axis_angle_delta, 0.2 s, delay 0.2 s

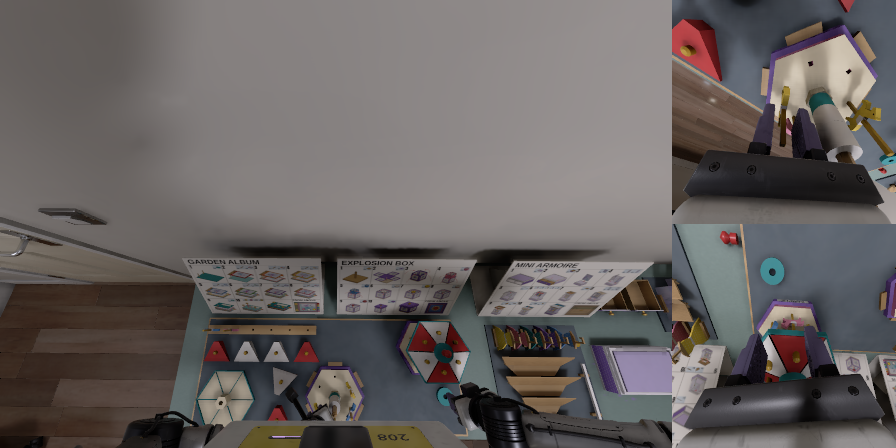R 22 -337 214, 0 0 -100, -25 97 0, 48. L -46 55 117, 0 0 -100, 49 -87 0, 24. Base. Head 0 69. Camera 216 0 995, 36 0 -93, 0 -100 0

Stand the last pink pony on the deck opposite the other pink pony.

right position: 0.0 0.0 0.0
left position: 0.3 0.4 2.6; rotation: 0.00 0.00 1.00 2.7
base: 0.0 0.0 0.0
